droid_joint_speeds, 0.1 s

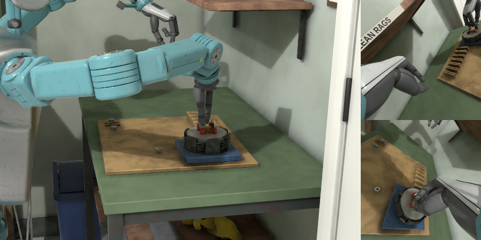R joints 143 69 -121 101 119 -58 -28, 547 -313 114, -1 -1 -100, 61 79 -1, 7, tips 14 35 124, 24 57 125, 7 57 125. L joints 142 37 -109 88 -69 48 -173, 640 114 234, 13 -12 -98, -73 66 -18, 1, tips 16 -35 124, 16 -59 125, 7 -43 74. Torso joints 139. Base. Camera -154 -1614 561, 42 86 -29, 90 -44 1

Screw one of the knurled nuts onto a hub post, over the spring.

[0.03, 0.17, 0.15, 0.74, -1.70, -0.06, 2.83, 1.00, 0.002, 0.012, -0.001, 0.000, 0.000, 0.000, 0.000, 0.000, 0.000, -0.01, -0.01, 0.00, -0.01, 0.00, 0.00, -0.01, 0.99, 0.000, 0.000, 0.000, 0.000, 0.000, 0.000, 0.000, 0.000, 0.000, 0.000, 0.000, 0.000, 0.00]
